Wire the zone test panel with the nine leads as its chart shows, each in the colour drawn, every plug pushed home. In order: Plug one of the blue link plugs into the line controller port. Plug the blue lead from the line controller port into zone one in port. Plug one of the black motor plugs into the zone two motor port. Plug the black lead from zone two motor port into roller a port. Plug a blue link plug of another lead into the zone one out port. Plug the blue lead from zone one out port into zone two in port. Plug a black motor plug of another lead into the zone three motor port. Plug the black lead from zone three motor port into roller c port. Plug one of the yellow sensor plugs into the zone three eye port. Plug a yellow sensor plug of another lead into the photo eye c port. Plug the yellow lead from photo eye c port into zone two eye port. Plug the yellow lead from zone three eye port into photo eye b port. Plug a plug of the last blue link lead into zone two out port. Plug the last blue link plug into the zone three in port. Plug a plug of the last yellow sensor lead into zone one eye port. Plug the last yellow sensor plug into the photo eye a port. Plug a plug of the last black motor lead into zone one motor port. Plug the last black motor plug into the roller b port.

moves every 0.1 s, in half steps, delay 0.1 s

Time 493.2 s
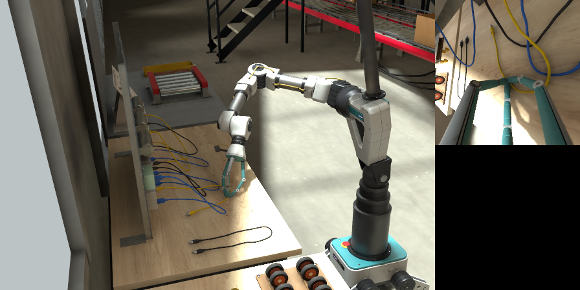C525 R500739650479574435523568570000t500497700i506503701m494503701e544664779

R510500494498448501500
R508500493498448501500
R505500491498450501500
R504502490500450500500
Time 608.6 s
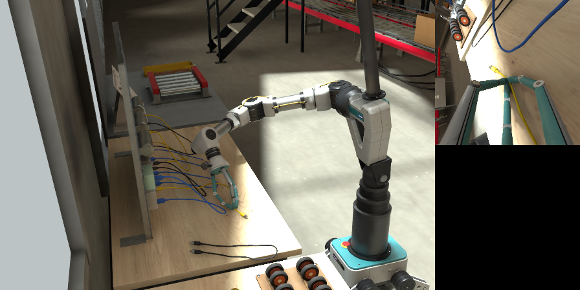C525 R504739629531569435469572562000t500496700i507503701m493502701e535688749

R509492485500496500500t500488500i507505499m492506498
R515492472499490498500i507505500
R521494461497486499500i503502500m497502500
R524498453497484499500
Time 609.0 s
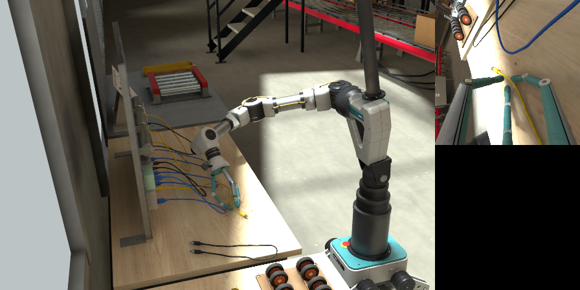C525 R506738626534569436467572561020t500484700i514509699m486508699e534688745

R526498453497484499500
R525500455497484499500m501500500
R520504464497488499500
R514510475497492499500t500504500i498499500m502499500
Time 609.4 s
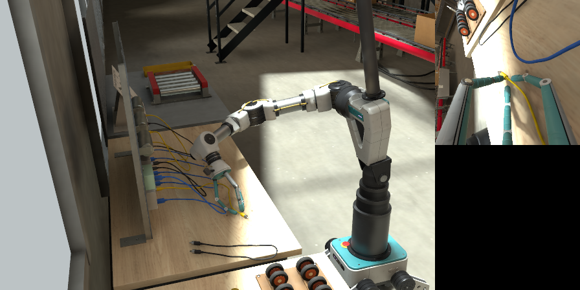C525 R510738619541568438462574556020t500484700i514508699m486508699e534689736

R508510488t500506499i496498500m504498500
R507510495t500506500
R504508498t500505500i497499501m503499501
Rt500499500i501502501m503499501
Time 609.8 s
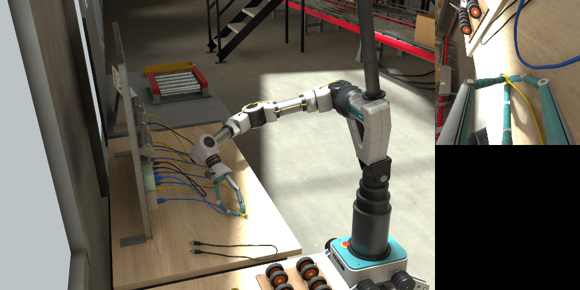C525 R511739618542567438462574555010t500489700i511505699m490504699e534690734

R502508499m504499500
R502508499m505499500
Rt500507498i495500499m504500499
R502506499t500508498
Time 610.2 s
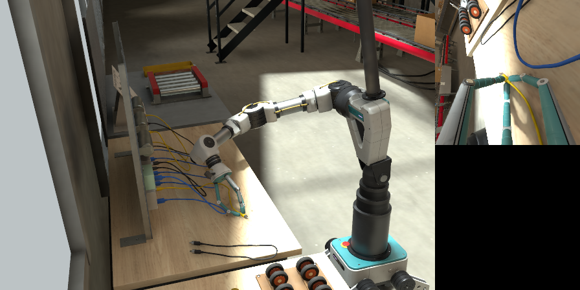C525 R511740618542567438462575555009t500487700i511503699m493502699e534691734

Ri494500499
Ri495500499
Rm504499498
hold
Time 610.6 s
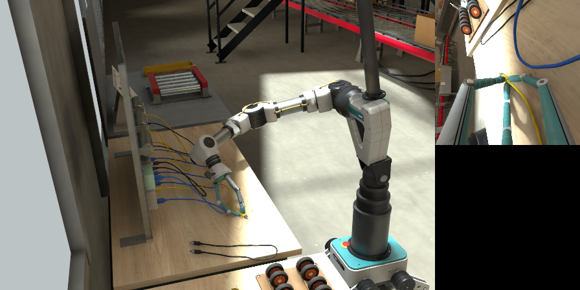C525 R511739618542567438462575555008t500488699i510503699m493503699e534691734

hold
R502502499503496501500t500503500i498500500m502500500
R500498500503494501500t500501500i500500501m500500501
R500498500503494501500t500499500i501501500m499501500
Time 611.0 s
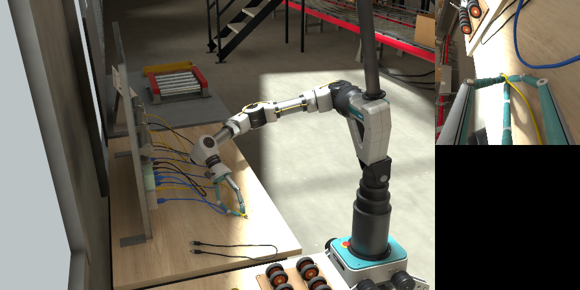C525 R511739618543567439461574554009t500487700i511503699m492503699e534691733

R498498501t500503499i498502500m502501500
R499502503500498500500t500506498i494500498m506499498
R501504502m506498498
R501506502i494498498
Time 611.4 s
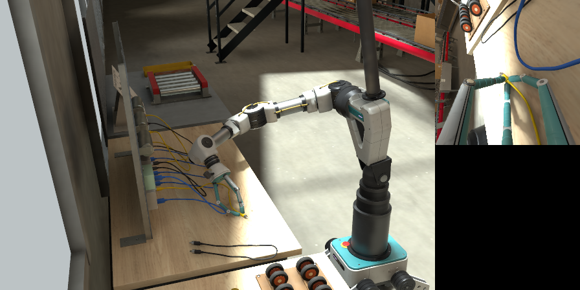C525 R510739618544567440460574554007t500488699i510504699m493503699e534690732

Ri495499499
R501506502
hold
hold
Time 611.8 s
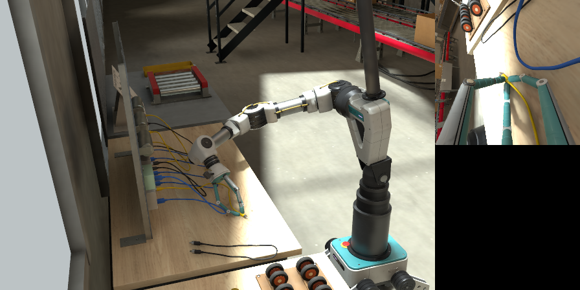C525 R510740618544567440460575553007t500487700i510503699m493502699e534691732

hold
hold
hold
hold
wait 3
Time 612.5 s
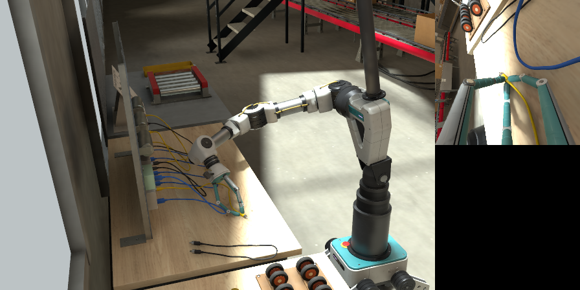C525 R510740618544566440460575553007t500487700i510502699m493502699e534691732

hold
hold
hold
hold
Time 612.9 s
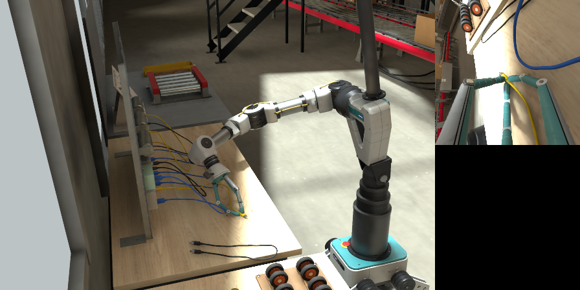C525 R510740618544566440460575553007t500487700i510502699m493502699e534691732

hold
hold
hold
hold
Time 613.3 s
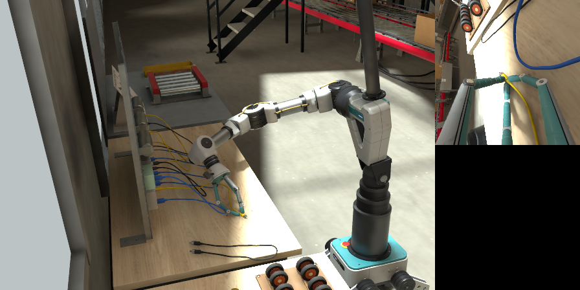C525 R510740618544566440460575553007t500487700i510502699m493502699e534691732

hold
hold
hold
hold
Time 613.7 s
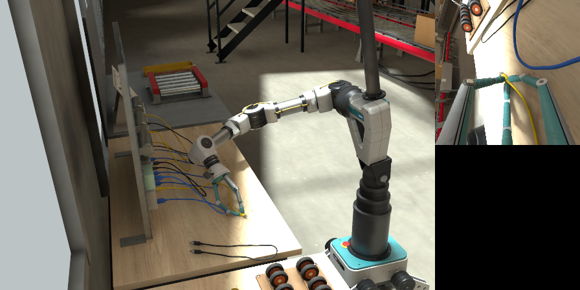C525 R510740618544566440460575553007t500487700i510502699m493502699e534691732

hold
R503490501
R503476501
R502462499
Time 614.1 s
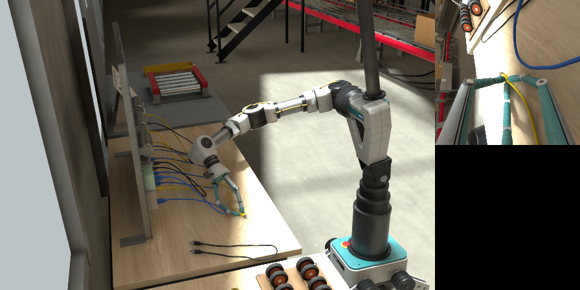C525 R510739619544567440460574554006t500489699i510504699m493503699e534690732

R504456498i494498498e496472500
R504466498i495499498e497478499
hold
hold
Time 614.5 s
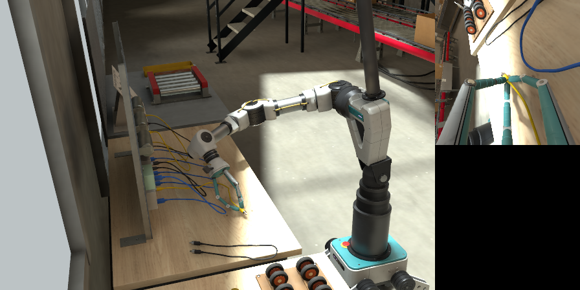C525 R510733619544567440460574554005t500491699i510504699m493503699e534686733

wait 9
R504500498
hold
hold
R504510498
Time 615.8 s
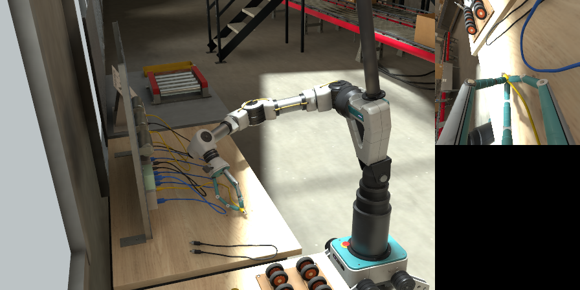C525 R510733619544567440460574554005t500491699i510504699m493503699e534686733

R504522498
R502532499
R502532499i496499499m503499499
R502522499t500501500i499500500m501500500
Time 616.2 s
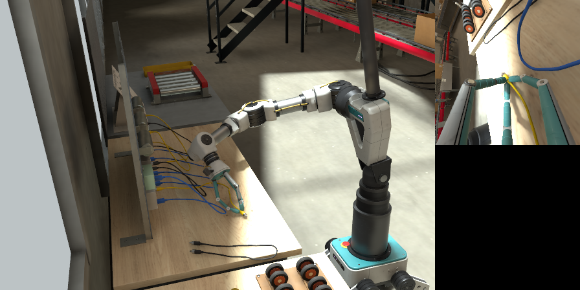C525 R510738619544567440460574554005t500491699i510504699m493503699e534689733

Rt500499500i501500500m499500500
Rt500498500i501501500m499501500
R504502498t500498500i502501500m498501500
Rt500497500i502502500m498502500
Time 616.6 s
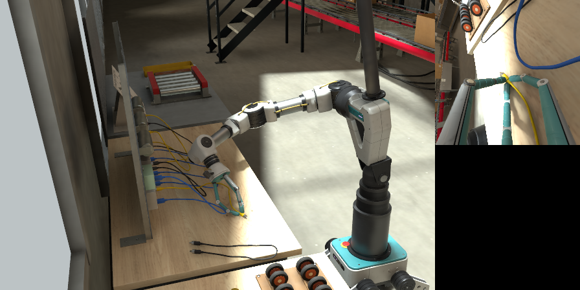C525 R510739619544567440460574554009t500489699i511504699m492503699e534689733

Rt500496500i504503500m497502500
hold
Rt500499500i504504501
Rt500501500i504504501
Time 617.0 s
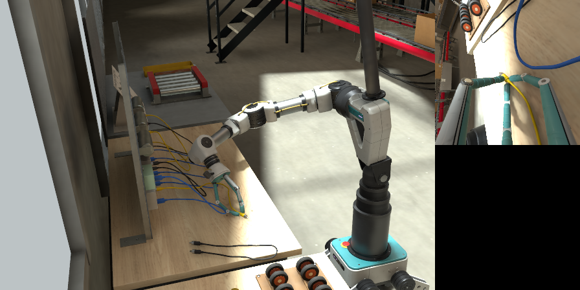C525 R510739619544567440460574554013t500485699i513505698m490504699e534689733

hold
R500496500i504505501m498502500
R499494503i504505502
R498490505i504505502m498502501
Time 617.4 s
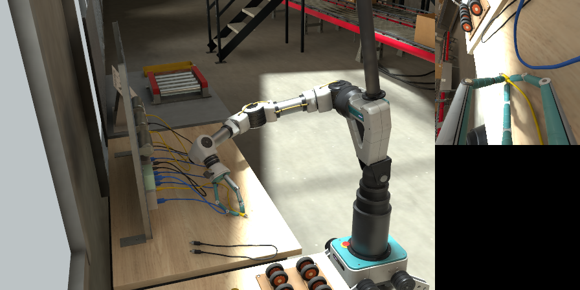C525 R510739619544567440460574554015t500486699i514506698m489505699e534689733

R497488508i503505502m500500501
Rm501499500
hold
Ri500501500
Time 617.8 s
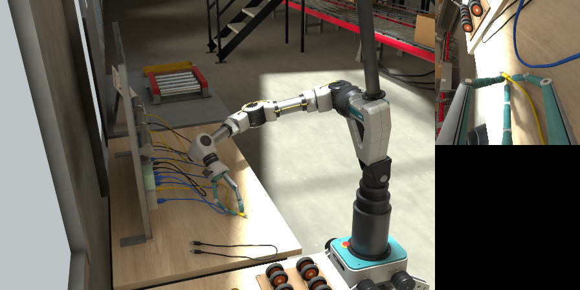C525 R509738620544567440460574554018t500486699i517510700m489505699e534689733

Ri498498499
Ri498497499
Rt500499500i497497499m498502500
Ri498499500
Rt500498501
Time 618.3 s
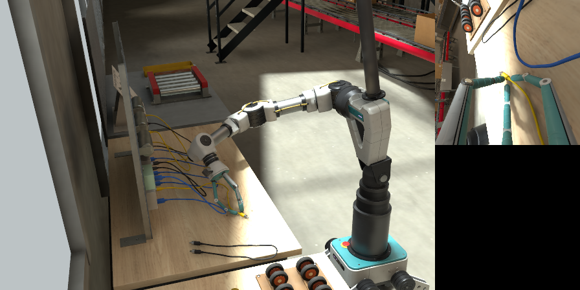C525 R509738620544567440460574554017t500485699i514507699m487507699e534689733

hold
hold
R501498491500490500500m499501500
R498500486500482500500
R499506483500480500500
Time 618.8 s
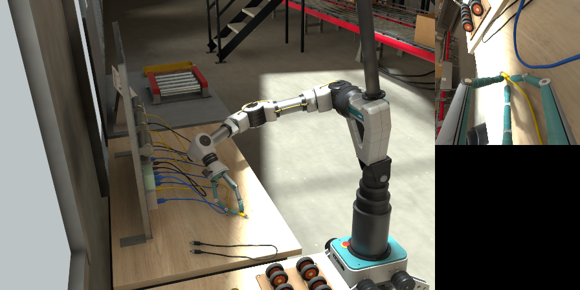C525 R509738619547567442458575552019t500484700i514507699m486508699e534689729

R501512487501484502500t500503500i498499500m502499500
R501512493501490502500t500505500i496498500m503498500
Rt500505500m503499501
R502508499t500505500i496499501m503500501
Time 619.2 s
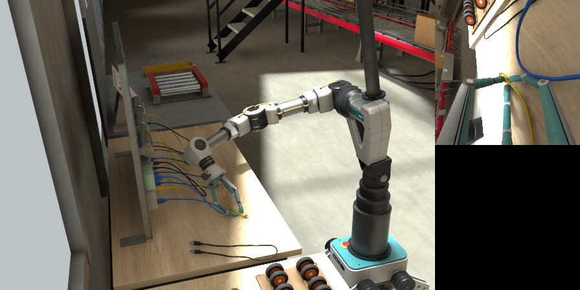C525 R509739618551567446454574548011t500488700i510504699m489504699e535689722

Rt500500499i496499501m504500501
Rt500500499i496499500m504500500
R501508502i499501500m505499500
Rt500505499i495499498m504500499
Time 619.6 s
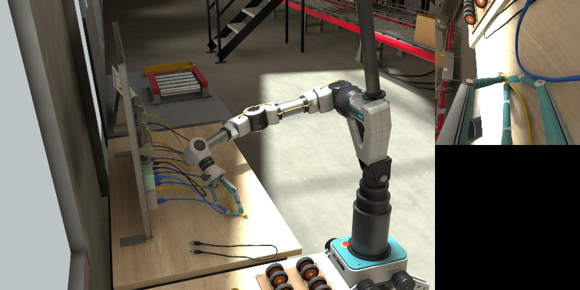C525 R509740618551567446454574548008t500486700i508502700m491502699e535689722

Rt500506499i493499498m505500498
hold
hold
R503484503t500506498
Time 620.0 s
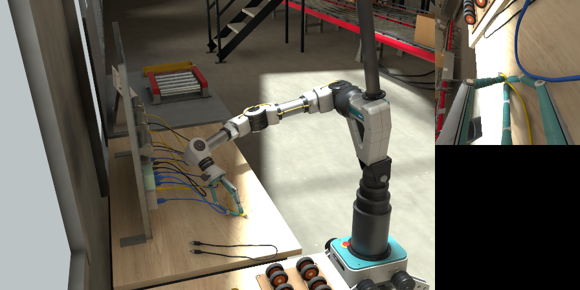C525 R509740618551567446454574548007t500487700i508502699m491502699e535689722

R506464508502504499500
R508450519499516498500
R512446530494530496500
R517448541491542495500m506499498
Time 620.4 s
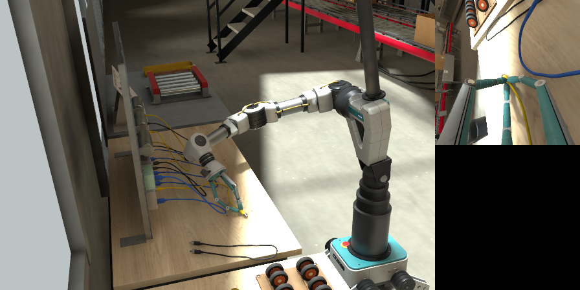C525 R509734620547566442458575551004t500492698i507503699m491503699e534687731

R517448547489546494500
R513452542489540494500
R509466527492526497500
hold
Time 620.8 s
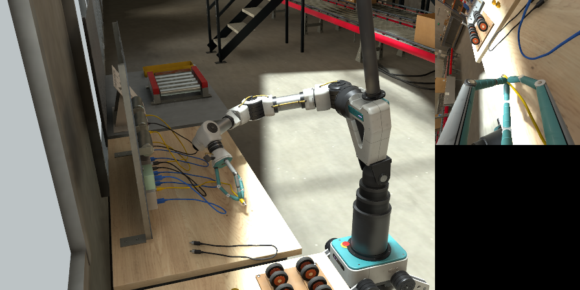C525 R510726626534561429472579555003t500492698i507502699m491503699e535687752

hold
R504498498
hold
hold
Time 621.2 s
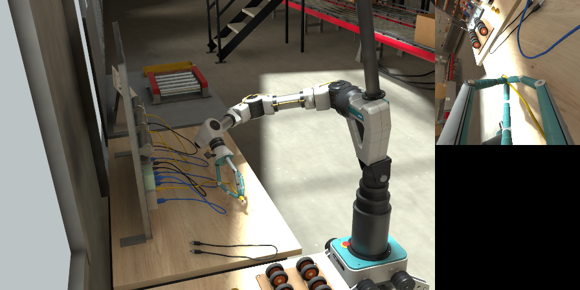C525 R510725627533561428474579555003t500492698i507502699m491503699e536687754

hold
hold
hold
hold
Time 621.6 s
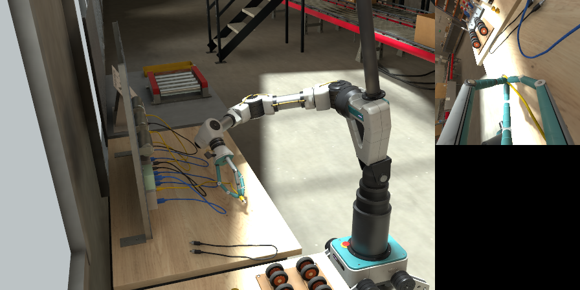C525 R510725627533561428474579555003t500492698i507502699m491503699e536687754

hold
hold
hold
hold
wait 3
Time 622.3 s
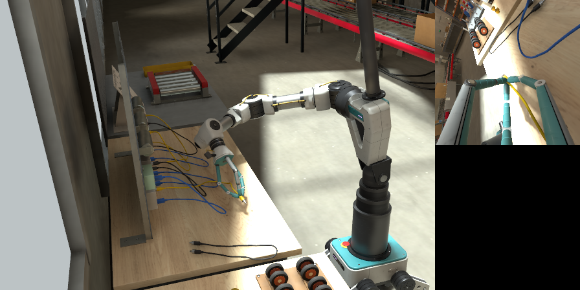C525 R510725627533561428473579555003t500492698i507502699m491503699e536687754

hold
hold
hold
hold
hold
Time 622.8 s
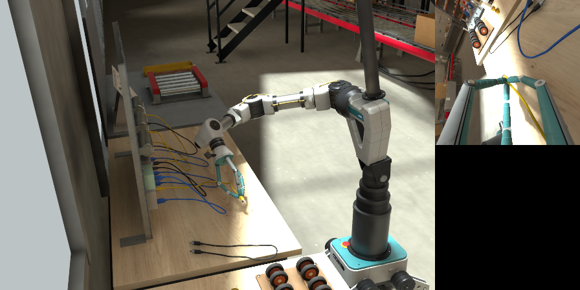C525 R510725627533561428473579555003t500492698i507502699m491503699e536687754

hold
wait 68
R501478502
R499458507500504500500
R496448521500516500500
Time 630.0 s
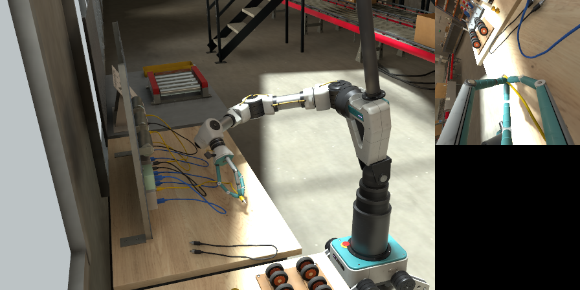C525 R510724627533561428474579555003t500492698i507502699m491503699e535686754

R496452532500532500500
R492458544498542501500
R493456551498548501500
R491458553497548499500
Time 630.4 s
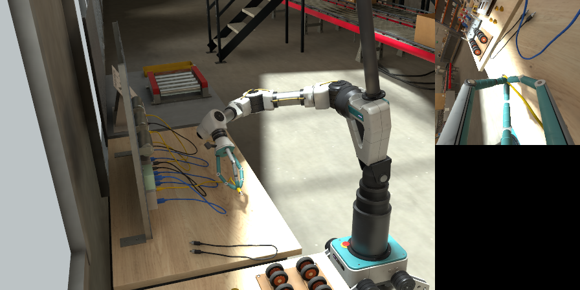C525 R507717632520561423483579558003t500492698i507502699m491503699e538682767

R491458553497550499500
R489458552497550499500
R488458550498548501500
R487458548500548500500e534440562
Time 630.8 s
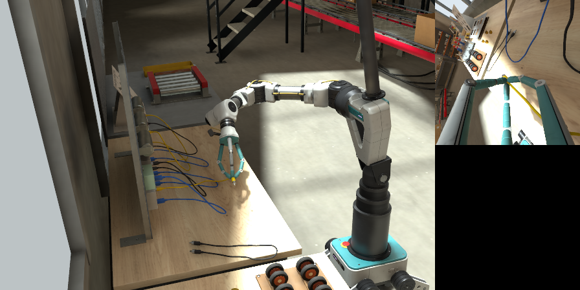C525 R504710641497560420501580560003t500492698i507502699m491503699e544675781

R487460547499548498500e533436554
R483460544499550498500
R480462541497550499500
R476462536498550501500
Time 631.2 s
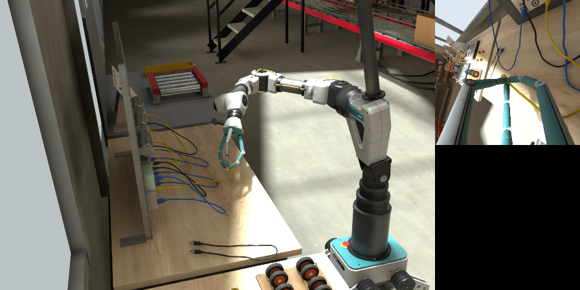C525 R499704649475559423517581557003t500492698i507502699m491503699e549663788

R474464532500550500500
R467464531500550500500
R459466527500550500500
R452466524498550501500
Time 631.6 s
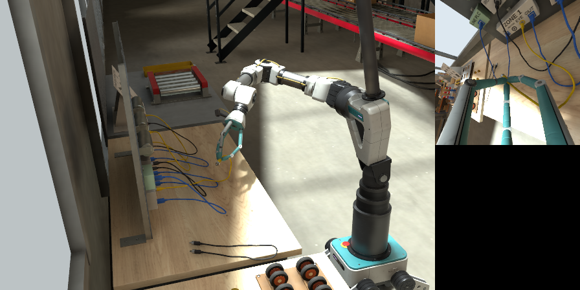C525 R493698655455559433532581549003t500492698i507502699m491503699e551653789

R448468521498550501500e494456470
R441468515499550503500
R438468512499550503500
R434472508499550503500
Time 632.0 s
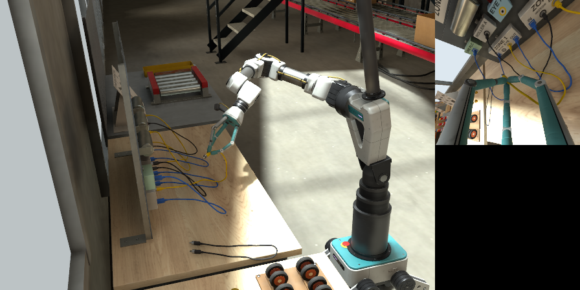C525 R482693660437557447544582537003t500492698i507502699m491503699e550646783

R431474506499552503500
R432474504499552503500e473470424
R434476501499550503500e475466417
R436482498501542502500e477476423
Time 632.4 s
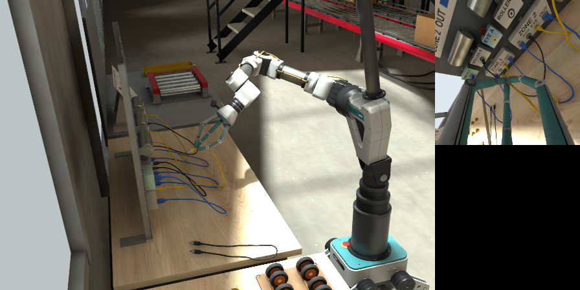C525 R470689663424557467552582523003t500492698i507502699m491503699e546641771

R439488499501534502500
R443490497501522502500
R443494497
R445498497
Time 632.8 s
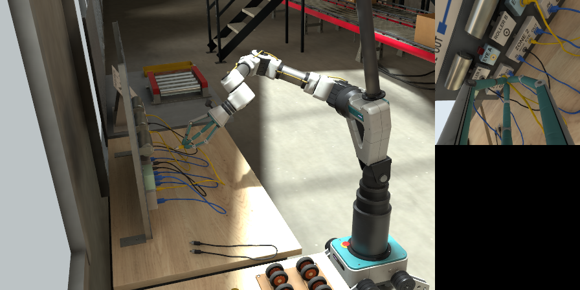C525 R459688663419556481555583513003t500492698i507502699m491503699e543639762

R444502495
R447504491
R446506490
R448504489e489512474
